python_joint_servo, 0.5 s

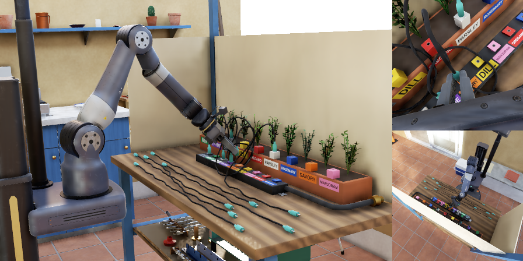R joints -12 40 93 -70 30 101, 620 13 93, 60 -35 -72, -51 -86 -1, 11. Torso joints 492. Base. Camera -290 -1504 505, 44 88 -19, 89 -45 -4
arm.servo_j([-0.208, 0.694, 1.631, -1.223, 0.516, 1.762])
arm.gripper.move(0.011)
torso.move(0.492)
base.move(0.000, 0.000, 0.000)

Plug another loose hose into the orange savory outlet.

arm.servo_j([-0.201, 0.730, 1.625, -1.310, 0.507, 1.833])
arm.gripper.move(0.000)
